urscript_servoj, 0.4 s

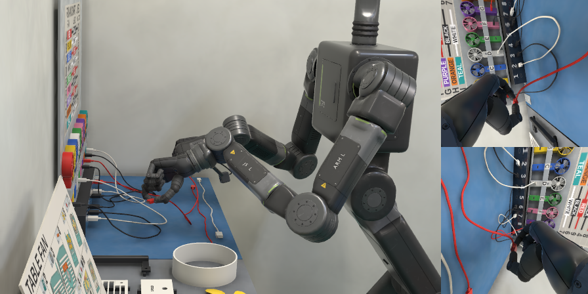R joints 3 21 -25 126 -25 -80 -13, 424 -262 92, 30 -70 -65, 92 39 0, 5, tips 18 33 106, 18 61 108, 7 46 62, -10 43 56, -22 42 51. L joints 28 13 -48 106 -16 -77 -12, 519 81 105, 53 55 -64, -71 70 1, 2, tips 18 -35 106, 18 -58 109, 6 -45 63, -10 -44 56, -22 -42 51. Torso joints 338. Base. Camera 588 1566 601, -15 -96 -23, -99 14 6
servoj([0.0493, 0.3662, -0.4302, 2.1933, -0.4409, -1.3972, -0.2206]) # right
rq_move(242) # right
set_thumb([0.018, 0.033, 0.106]) # right
set_index([0.018, 0.061, 0.108]) # right
set_middle([0.007, 0.046, 0.062]) # right
set_ring([-0.010, 0.043, 0.056]) # right
set_little([-0.022, 0.042, 0.051]) # right
servoj([0.4971, 0.2257, -0.8312, 1.8431, -0.2750, -1.3352, -0.2045]) # left
rq_move(251) # left
set_thumb([0.018, -0.035, 0.106]) # left
set_index([0.018, -0.058, 0.109]) # left
set_middle([0.006, -0.045, 0.063]) # left
set_ring([-0.010, -0.044, 0.056]) # left
set_little([-0.022, -0.042, 0.051]) # left
set_torso([0.338])
set_base([0.000, 0.000, 0.0000])

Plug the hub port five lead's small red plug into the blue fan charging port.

servoj([0.0605, 0.3231, -0.4875, 2.2073, -0.4823, -1.4259, -0.2374]) # right
rq_move(255) # right
set_thumb([0.018, 0.044, 0.101]) # right
set_index([0.020, 0.050, 0.102]) # right
set_little([-0.021, 0.042, 0.051]) # right
servoj([0.6170, 0.2794, -0.8578, 1.7489, 0.0380, -1.0775, -0.4105]) # left
rq_move(255) # left
set_thumb([0.020, -0.057, 0.092]) # left
set_index([0.023, -0.036, 0.093]) # left
set_ring([-0.011, -0.043, 0.055]) # left
set_base([0.000, 0.000, 0.0001])
